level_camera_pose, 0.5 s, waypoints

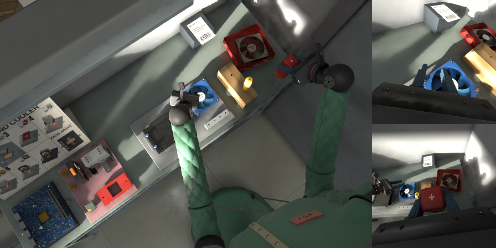R 357 1023 461, -50 67 55, 74 1 67, 42. L 14 1259 449, 13 65 75, 98 0 -17, 34. Base. Camera 2135, 0 97 23, 100 0 0
R589756365450567555574501567042 L503815362513565575598500483034 B500500500

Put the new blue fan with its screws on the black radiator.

R589756365450567555574501567031 L500816358512564576599500485034
